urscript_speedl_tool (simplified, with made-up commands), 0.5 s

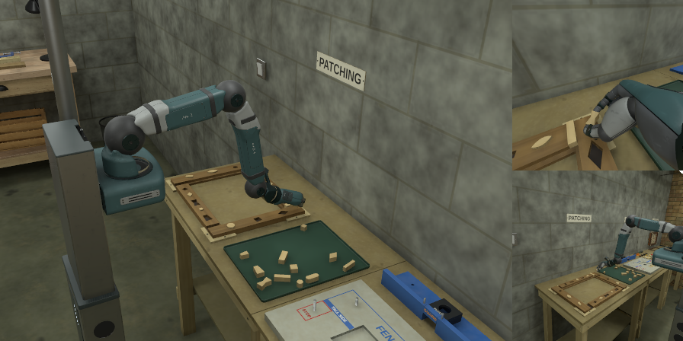R 148 1008 1702, 17 70 69, 97 0 -23, 17, tips 15 24 124, 15 67 125, 7 44 69. Base. Camera 1073, 0 46 89, 100 0 0

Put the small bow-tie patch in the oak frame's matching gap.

speedl(in_tool([0.148, -0.110, 0.150, 0.26, -0.05, -0.26]), a=5)
rq_move(250)
set_thumb([0.000, 0.000, 0.000])
set_index([0.000, 0.000, 0.000])
set_middle([0.000, 0.000, 0.000])
set_base([0.000, 0.000, 0.000])
